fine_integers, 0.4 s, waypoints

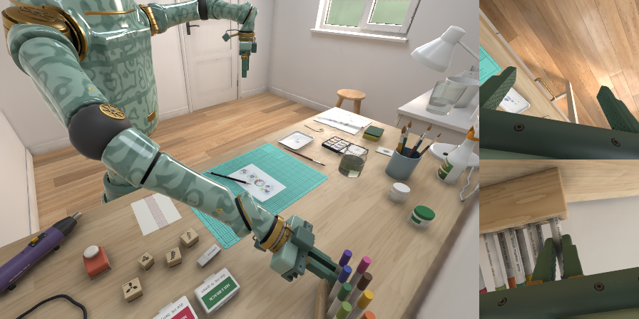R 720 -491 87, 88 -26 -41, 28 96 0, 10. L 474 302 259, 0 0 -100, 0 100 0, 110. Camera 557 -736 515, -8 81 -58, 99 11 1
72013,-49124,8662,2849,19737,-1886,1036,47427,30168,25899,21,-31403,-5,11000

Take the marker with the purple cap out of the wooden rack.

71267,-49005,14328,2858,19733,-1895,25,47872,25966,25178,-786,-31583,2004,9684
